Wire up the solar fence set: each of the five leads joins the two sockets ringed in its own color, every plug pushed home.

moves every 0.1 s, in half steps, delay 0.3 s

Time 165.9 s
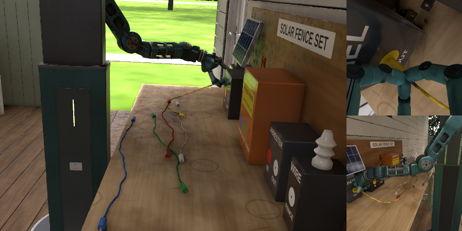C518 R565597672558581499419558502005t500491633i510506636m490506636e457550647

Rt500495502i502501501m497501501
R498500500t500490501i506504500m494504500
R496498500t500489500
R492490499t500491500i505503500
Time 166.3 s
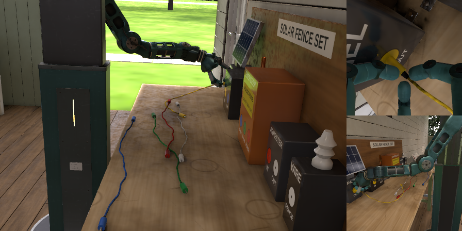C518 R565597672559581499419559502016t500483637i514508636m486508636e457550647

R488478499500502498500
R478466499m499501501
R468460498498498498500t500502500
R465464490495492490500t500505499
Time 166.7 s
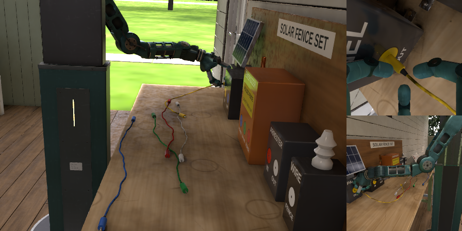C518 R563596672559581499419559502032t500473637i520511636m481511636e456551646

R465474478493486482500
R474492468490482475500
R484502463486480473500
R486506461484478473500t500501500
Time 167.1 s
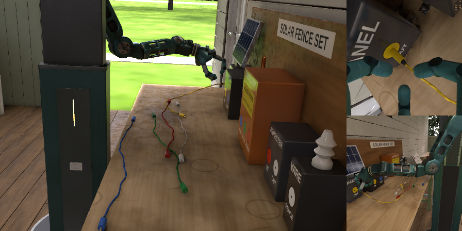C518 R557588670563577499423563498032t500474637i520512636m480512637e448555644

R484502461482476475500
R480498461479478481500
R480492463479480485500
R476490462479480489500
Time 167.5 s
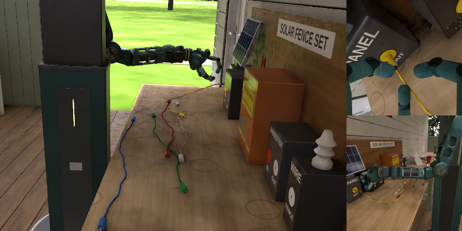C518 R554588663577564502438575480031t500476636i520512636m480512637e437560637

R474494460478480493500
R469500458476482498500
R463506456470482504500
R457512453467482508500
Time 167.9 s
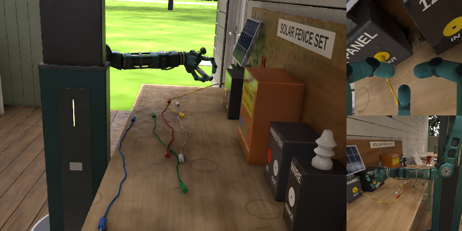C518 R549586655583556505451577459030t500477636i520512636m480512637e429562632

R457518453467486510500
R457518457465488512500
R457516457465490514500
R457514459467492516500
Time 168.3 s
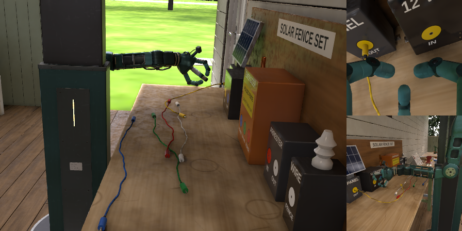C518 R541588645580560503455564438030t500477636i520512636m480512637e422563629

R455512459467494518500
R455508459467494520500
R455504459467496520500
R454502461467498522500
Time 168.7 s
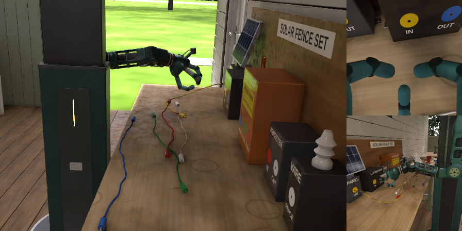C518 R532591636573568493454541421030t500477636i520512636m480512637e416563629

R454502463469500522500
R452500465470500524500
R452500465470500526500
R452500467472502526500
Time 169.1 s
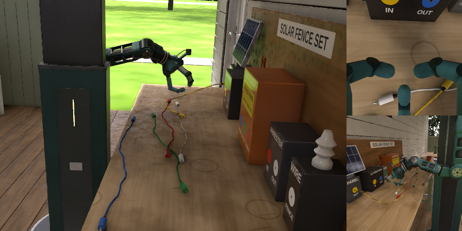C518 R521593627563574477453514413030t500477636i520512636m480512637e412563629

R452502469474504528500
R460510467476504527500
R476522462481504523500
R492532465489504515500
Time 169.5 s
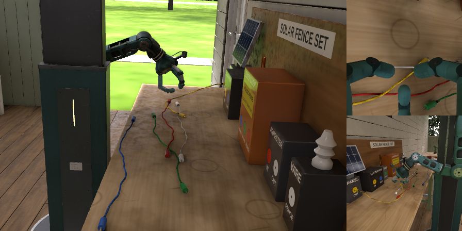C518 R511593619549578461452487413030t500477636i520512636m480512637e410563629

R504534472
R507524482498500502500
R505510492
hold
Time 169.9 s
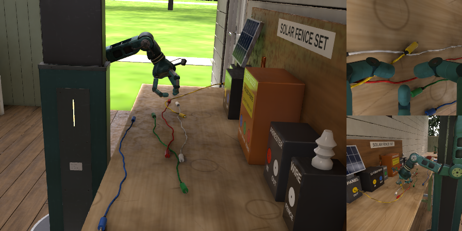C518 R506598612536579451453470417030t500477636i520512636m480512637e412563629

hold
R507510490
R517520479
R524530469
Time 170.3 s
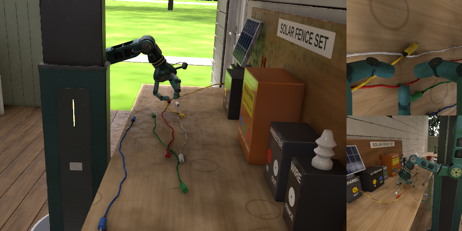C518 R507600610536579450453470417030t500477636i520512636m480512637e413563629

R526536464500502500500
R524538463
R520534469
R514526477
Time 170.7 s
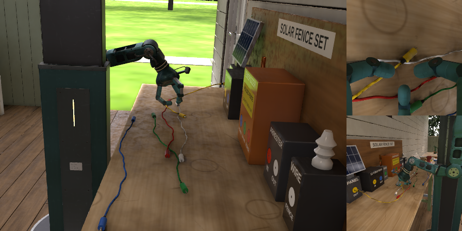C518 R510605605536579450453470417030t500477636i520512636m480512637e416563629

R509516485t500503500i498499500m503498500
R504512494t500505500i496498500m505497500
R500512498
R498512500t500504500i496498500m505497499
